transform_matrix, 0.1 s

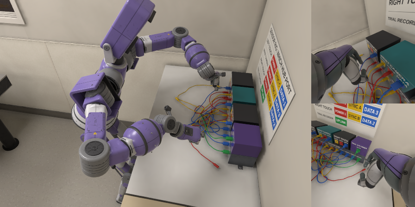R 447 -179 193, 2 34 -94, 100 6 5, 12, tips 17 28 107, 17 66 108, 7 43 74, -10 40 66. L 559 230 167, 30 -2 -95, -9 -100 0, 10, tips 17 -29 106, 17 -65 108, 6 -43 74, -10 -40 66. Base. Camera 446 -852 1041, -17 70 -69, 98 20 -3
right matrix: -0.076 0.997 0.022 0.447 0.937 0.063 0.344 -0.179 0.342 0.047 -0.939 0.193; gripper: 0.012; thumb: 0.017 0.028 0.107; index: 0.017 0.066 0.108; middle: 0.007 0.043 0.074; ring: -0.010 0.040 0.066
left matrix: 0.949 -0.092 0.301 0.559 -0.089 -0.996 -0.024 0.230 0.302 -0.004 -0.953 0.167; gripper: 0.010; thumb: 0.017 -0.029 0.106; index: 0.017 -0.065 0.108; middle: 0.006 -0.043 0.074; ring: -0.010 -0.040 0.066
base: 0.000 0.000 0.000

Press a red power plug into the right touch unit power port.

right matrix: -0.075 0.997 0.022 0.447 0.937 0.063 0.344 -0.179 0.341 0.047 -0.939 0.193
left matrix: 0.890 -0.359 0.280 0.543 -0.342 -0.933 -0.109 0.217 0.300 0.001 -0.954 0.163; middle: 0.006 -0.044 0.073
